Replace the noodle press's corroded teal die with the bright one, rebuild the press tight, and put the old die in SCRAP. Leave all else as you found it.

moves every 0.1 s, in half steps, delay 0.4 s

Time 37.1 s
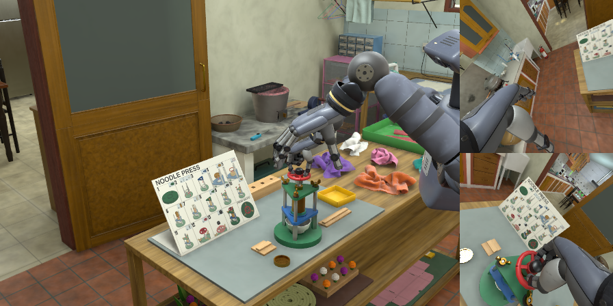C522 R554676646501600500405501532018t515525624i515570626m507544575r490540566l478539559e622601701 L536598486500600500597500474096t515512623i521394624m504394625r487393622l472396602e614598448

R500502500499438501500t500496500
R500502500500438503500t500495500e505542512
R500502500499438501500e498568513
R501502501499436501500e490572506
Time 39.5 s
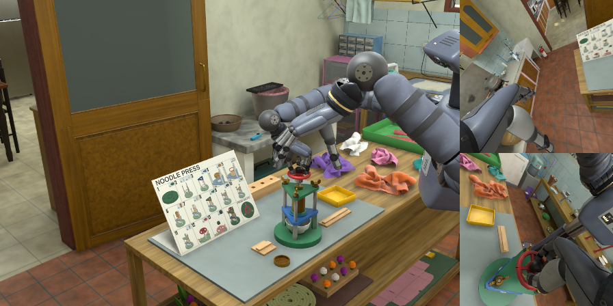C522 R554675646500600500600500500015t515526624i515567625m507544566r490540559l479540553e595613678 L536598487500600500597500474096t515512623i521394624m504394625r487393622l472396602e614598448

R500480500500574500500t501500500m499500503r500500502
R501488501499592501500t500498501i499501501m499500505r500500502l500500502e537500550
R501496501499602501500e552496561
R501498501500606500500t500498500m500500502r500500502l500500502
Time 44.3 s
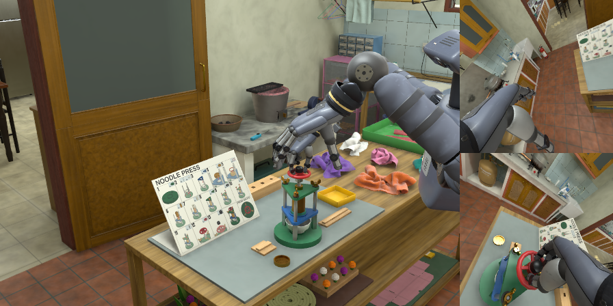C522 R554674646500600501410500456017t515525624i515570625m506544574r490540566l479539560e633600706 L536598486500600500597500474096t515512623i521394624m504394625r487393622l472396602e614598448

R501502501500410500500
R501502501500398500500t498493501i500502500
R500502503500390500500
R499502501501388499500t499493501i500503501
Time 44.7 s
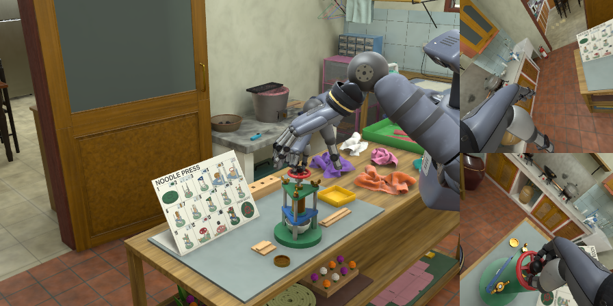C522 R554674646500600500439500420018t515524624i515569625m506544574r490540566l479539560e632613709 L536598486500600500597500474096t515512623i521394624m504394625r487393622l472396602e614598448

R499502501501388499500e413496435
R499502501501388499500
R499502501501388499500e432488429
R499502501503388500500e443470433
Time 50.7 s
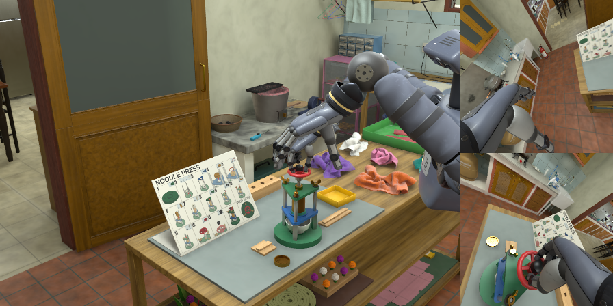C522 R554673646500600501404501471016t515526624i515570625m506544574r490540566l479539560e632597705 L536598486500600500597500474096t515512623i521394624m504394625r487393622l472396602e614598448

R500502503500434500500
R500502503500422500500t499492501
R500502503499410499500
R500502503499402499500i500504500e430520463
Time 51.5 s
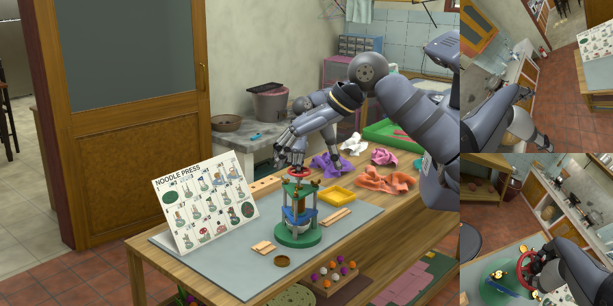C522 R554672646500600500478500402017t515524624i515569626m506544574r490540566l479539560e626616706 L536598486500600500597500474096t515512623i521394624m504394625r487393622l472396602e614598448

R499502501501388499500t498491501i499505501e435494430
R497502500501388499500e446466430
R497500500503392500500i499506501e456446435
R497500500503428500500i499507500
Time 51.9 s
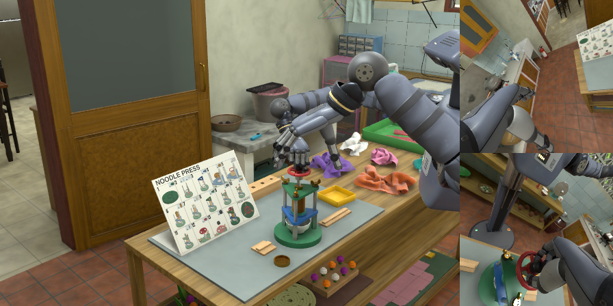C522 R554672646500600499556500417018t515524624i515569625m506544574r490540566l479539560e608619694 L536598486500600500597500474096t515512623i521394624m504394625r487393622l472396602e614598448

R497500500501470499500t497491500
R499502501
Ri499507501
Ri499508501
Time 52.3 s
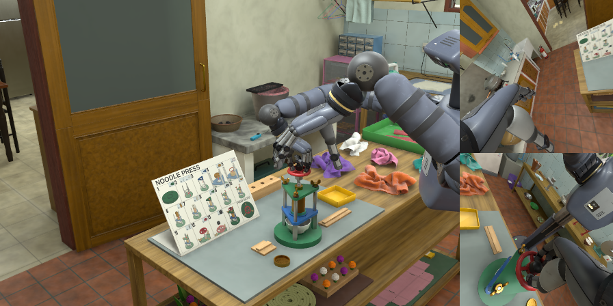C522 R554672646500600499599500487017t516524625i515568625m506544574r490540566l479539560e597612680 L536598487500600500597500474096t515512623i521394624m504394625r487393622l472396602e614598448

R499500499503502500500
R499494499503516500500
R497484500501532501500i498509502
R499480501500556500500e516490521
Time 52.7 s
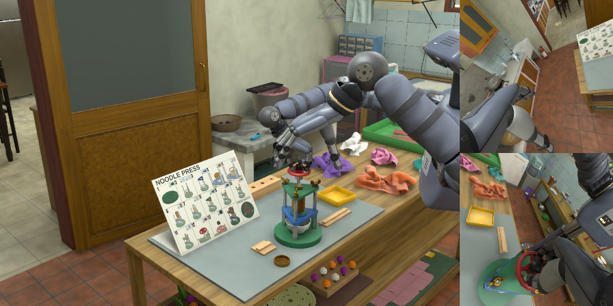C522 R554672646500600499600500500018t515523624i515568625m506544574r490540566l479539560e596612678 L536598487500600500597500474096t515512623i521394624m504394625r487393622l472396602e614598448

R501482501500578500500t499495501e526494536
R501490501500594500500t501502500i500498499e544496552
R501496501500604500500t502507500i501494499e556498563
R500498503499608501500t502507499i501494499
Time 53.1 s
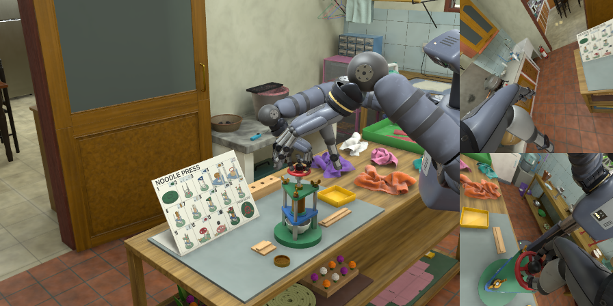C522 R554670646500600500599500488024t514520624i515574626m506544574r490540566l479539560e597611679 L536598486500600500597500474096t515512623i521394624m504394625r487393622l472396602e614598448

R501500501499608501500e577496568
R503500500499608501500
R503498500500608500500t500501500e581480552
R500498500500602500500i500499500
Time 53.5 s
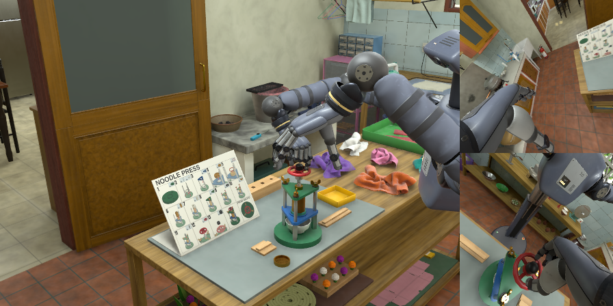C522 R554668646500600501569500427026t514518625i514574626m506544574r490540566l479539560e605610690 L536598486500600500597500474096t515512623i521394624m504394625r487393622l472396602e614598448

R500500500500596503500e568464528
R501500499500586503500
R501498499499572501500
R500500500500564500500e518444490
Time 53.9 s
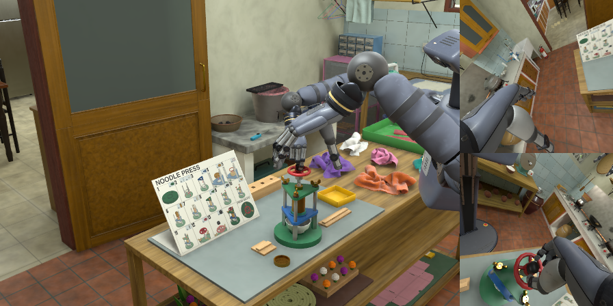C522 R554668646501600501493501400020t515523624i515571626m506544574r490540566l479539560e622608703 L536598487500600500597500474096t515512623i521394624m504394625r487393622l472396602e614598448

R499500499500560500500
R500500497500558500500e503452482
R501500499499556499500e499484493
R500500500500556500500e494508502
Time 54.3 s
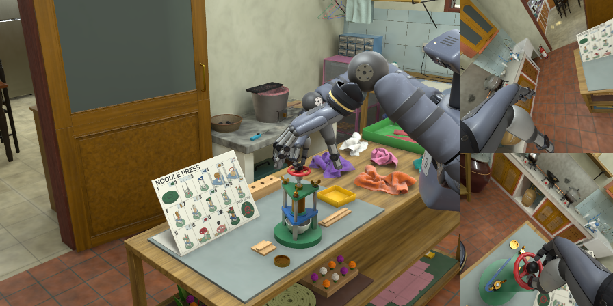C522 R554668646500600500434500425019t515523624i515571626m506544574r490540566l479539560e633600707 L536598486500600500597500474096t515512623i521394624m504394625r487393622l472396602e614598448

R500500503500560500500e486528505
R499500501500574500500e473540503
R499500501500592500500e451532487
R497498500500602500500
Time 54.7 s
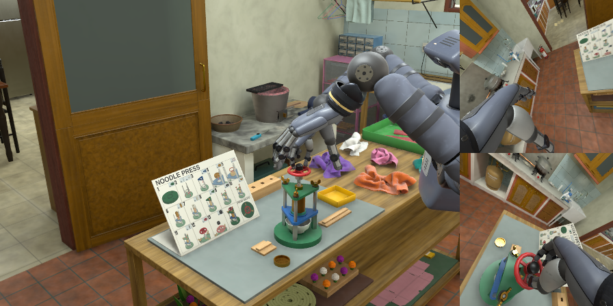C522 R554668646501600500408500460019t515523624i515571626m506544574r490540566l479539560e634590703 L536598486500600500597500474096t515512623i521394624m504394625r487393622l472396602e614598448

R497498497501606501500
R499500499503608500500e414480430
R500502500501608499500e420482424
R500504500500608497500e428486422
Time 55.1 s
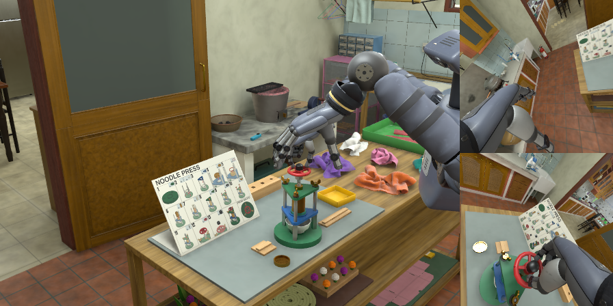C522 R554668647501600500401501516019t515523624i515571626m506544574r490540566l479539560e628597703 L536598487500600500597500474096t515512623i521394624m504394625r487393622l472396602e614598448

R500506500500610497500
R500512500500610500500
R501520499500606500500
R501520499500570497500
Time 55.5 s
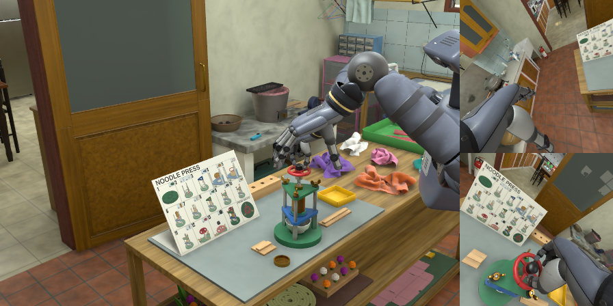C522 R554668646499600500444500583019t515523624i515571626m506544574r490540566l479539560e611594690 L536598486500600500597500474096t515512623i521394624m504394625r487393622l472396602e614598448

R500512500
R501506501500466500500
R501502501499418501500
R501500501499406501500t501498501
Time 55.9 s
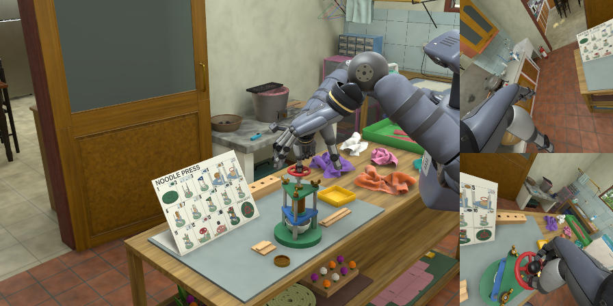C522 R554671646499600500523500597019t515523624i515571626m506544574r490540566l479539560e599598677 L536598486500600500597500474096t515512623i521394624m504394625r487393622l472396602e614598448

R503500500500442500500t500497501
Re507490505
R499500499t498496500
R499500499i499502500
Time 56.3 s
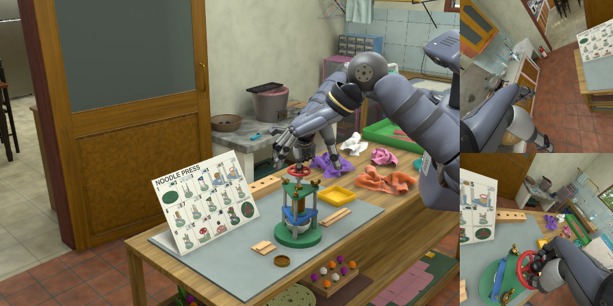C522 R554672646500600500504500600017t515525624i515570625m506544574r490540566l479539560e600599680 L536598486500600500597500474096t515512623i521394624m504394625r487393622l472396602e614598448

Rt498496500
hold
R501500501500496500500t499495501
R500500500500472500500t498495501
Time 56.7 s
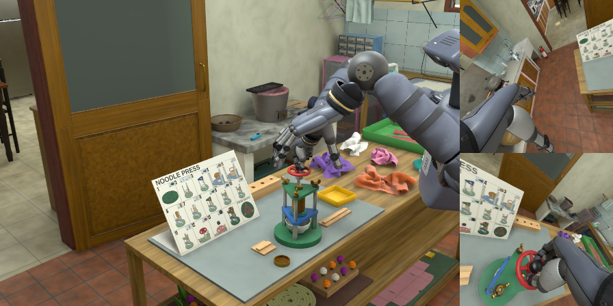C522 R554672646500600500479500598017t516525624i515570625m506544574r490540566l479539560e603597683 L536598486500600500597500474096t515512623i521394624m504394625r487393622l472396602e614598448

R501498499500440500500t498495501
R503498500500414500500i500503500e551490548
R503500500499398501500t499494500
R503500500499392501500t499494500e582508571
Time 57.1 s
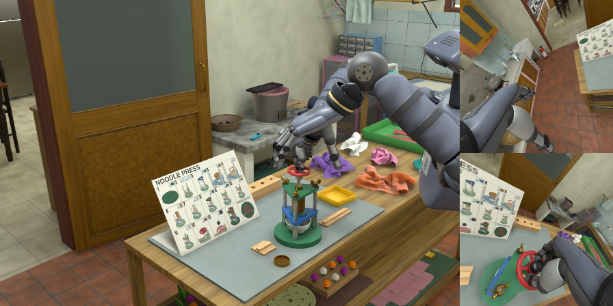C522 R554672646500600500478500598017t516525624i515569625m506544574r490540566l479539560e603597683 L536598487500600500597500474096t515512623i521394624m504394625r487393622l472396602e614598448

R503498500500390500500
R503498500501398501500t498493501e578516554
R503500500499408501500i499503501e564504536
R503500500499418501500t498492501
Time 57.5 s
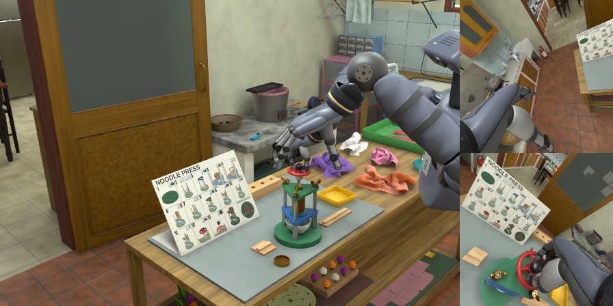C522 R553672646501600500427501568017t515525624i515569625m506544574r490540566l479539560e613596693 L536598486500600500597500474096t515512623i521394624m504394625r487393622l472396602e614598448

R501500501499428501500
R501500501500434500500t499491501
R500500503500436500500e511524512
R500500503499436501500e503558516
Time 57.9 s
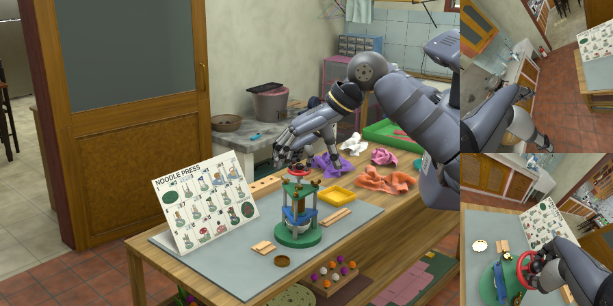C522 R554672646501600500400501498017t515525624i515570625m506544574r490540566l479539560e629598704 L536598487500600500597500474096t515512623i521394624m504394625r487393622l472396602e614598448

R500500503497434500500t500491501e498572515
R500500503499434499500e488572508
R500500503500424500500t499491501i500504500e473574497
R501502501500408500500
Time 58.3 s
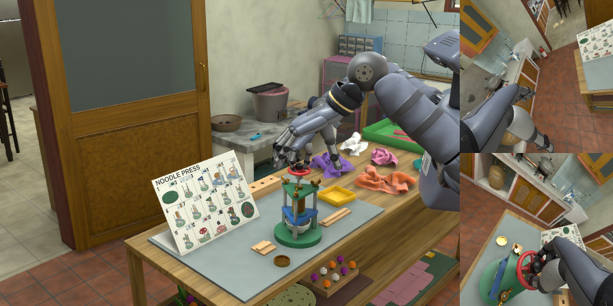C522 R554671646500600501415501448017t515525624i515569625m506544574r490540566l479539560e634601707 L536598486500600500597500474096t515512623i521394624m504394625r487393622l472396602e614598448

R501504501500396500500i500504500
R501504501500392500500t499491501
R500504503500390500500
R500504503501388499500e416498435
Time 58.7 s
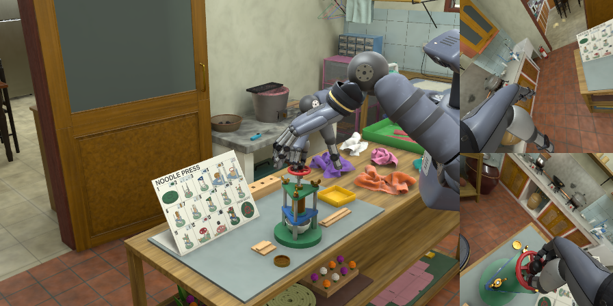C522 R554671646500600500452500412018t515524624i515570625m506544574r490540566l479539560e630616708 L536598486500600500597500474096t515512623i521394624m504394625r487393622l472396602e614598448

R500504503501388499500i499504501e421486429
R499504501501388499500i499505501
R499504501503390500500e443466433
R499504501503390500500t499493500e452434433
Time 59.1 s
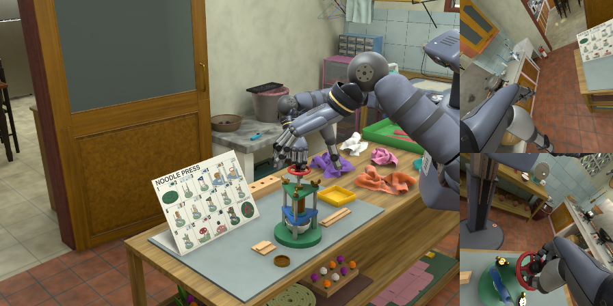C522 R554671646499600499531500405019t515523625i515570625m506544574r490540566l479539560e615622699 L536598486500600500597500474096t515512623i521394624m504394625r487393622l472396602e614598448

R497504503503410500500t498493500e466444447
R497504503503454500500
Ri499506501
R497504503503498500500t497493501
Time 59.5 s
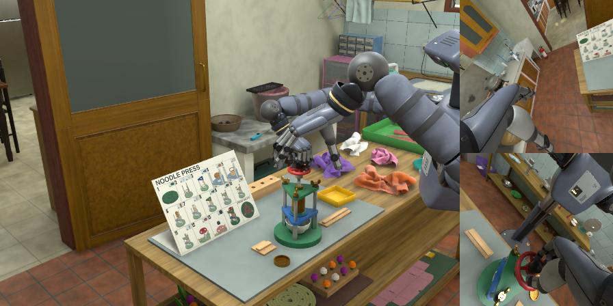C522 R554670646500600499591500460019t516522625i515569625m506544574r490540566l479539560e600618685 L536598486500600500597500474096t515512623i521394624m504394625r487393622l472396602e614598448

Ri499507501
R499504501
hold
R499500501501508501500
